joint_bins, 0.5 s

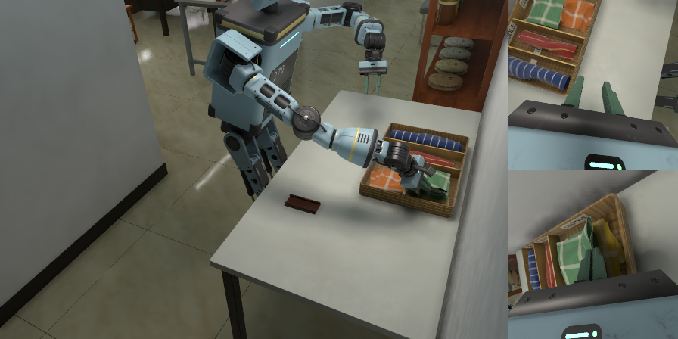R joints 75 15 -52 30 79 -48 3, 725 -205 878, 50 42 -76, 2 -88 -48, 2. L joints 91 63 -87 122 91 -51 -31, 419 169 1012, 18 -56 -81, -98 -10 -15, 34. Torso joints 496. Base. Camera 774 -1440 1825, -41 69 -60, 88 47 -7

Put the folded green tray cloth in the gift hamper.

129 115 132 103 131 136 112 1 128 128 128 128 128 128 128 79 128 128 128 128
